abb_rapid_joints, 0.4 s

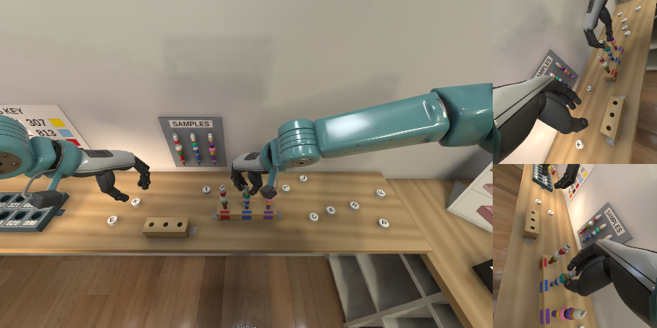R joints 107 26 -113 111 63 -42 51, 451 -3 140, 0 -1 -100, 65 76 -1, 16, tips 15 32 124, 24 63 125, 6 62 124. L joints 108 80 -104 131 78 -52 20, 410 264 187, 0 0 -100, -82 58 0, 30, tips 15 -24 125, 24 -69 125, 6 -69 125. Torso joints 348. Base. Head 0 45. Camera 136 0 547, 71 0 -71, 0 -100 0
T_ROB_R: MoveAbsJ [106.6,25.5,-112.8,111.2,63.5,-42.2,51.0], vmax, fine, tool0;
T_ROB_R: g_MoveTo 16.1;
T_ROB_R: Set_thumb [14.6,31.5,123.7];
T_ROB_R: Set_index [24.2,62.9,125.0];
T_ROB_R: Set_middle [6.0,62.3,124.3];
T_ROB_L: MoveAbsJ [107.6,79.9,-104.2,130.6,78.4,-51.5,19.5], vmax, fine, tool0;
T_ROB_L: g_MoveTo 30.3;
T_ROB_L: Set_thumb [15.3,-24.1,124.7];
T_ROB_L: Set_index [23.7,-69.4,125.3];
T_ROB_L: Set_middle [6.0,-69.4,125.3];
Set_torso [348.2];
Set_base [0.0,0.0,0.0];
Set_head [0.0,45.0];

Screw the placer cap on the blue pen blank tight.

T_ROB_R: MoveAbsJ [101.1,27.1,-106.6,99.3,100.4,-39.1,-12.4], vmax, fine, tool0;
T_ROB_R: g_MoveTo 17.4;
T_ROB_R: Set_thumb [15.6,30.5,124.7];
T_ROB_R: Set_index [24.2,63.3,125.0];
T_ROB_R: Set_middle [6.0,63.6,125.3];
T_ROB_L: MoveAbsJ [107.6,79.8,-104.2,130.6,78.4,-51.6,19.5], vmax, fine, tool0;
T_ROB_L: g_MoveTo 30.5;
T_ROB_L: Set_thumb [15.6,-23.9,124.7];
T_ROB_L: Set_index [23.7,-68.8,125.3];
T_ROB_L: Set_middle [6.0,-69.5,125.3];
Set_base [-0.1,-0.1,0.0];
